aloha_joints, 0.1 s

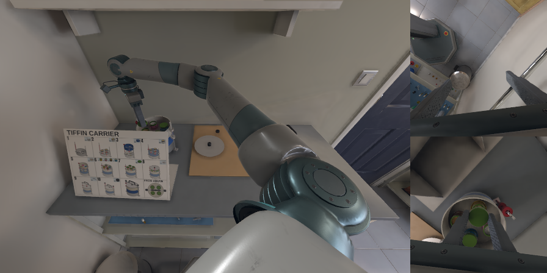R joints 96 29 -88 68 -87 96 -41, 743 -229 1059, 0 0 -100, 98 -18 0, 45. L joints 62 128 -40 129 120 -99 11, 198 555 1193, 0 0 -100, 0 100 0, 128. Torso joints 730. Base. Head -45 41. Camera 113 -57 1463, 53 -53 -66, -70 -71 0
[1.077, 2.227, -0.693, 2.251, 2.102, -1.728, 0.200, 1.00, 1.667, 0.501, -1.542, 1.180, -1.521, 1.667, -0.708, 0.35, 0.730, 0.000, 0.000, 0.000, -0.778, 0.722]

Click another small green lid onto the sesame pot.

[1.076, 2.227, -0.692, 2.251, 2.102, -1.728, 0.201, 1.00, 1.627, 0.508, -1.555, 1.196, -1.541, 1.625, -0.702, 0.28, 0.730, 0.000, 0.000, 0.000, -0.777, 0.722]
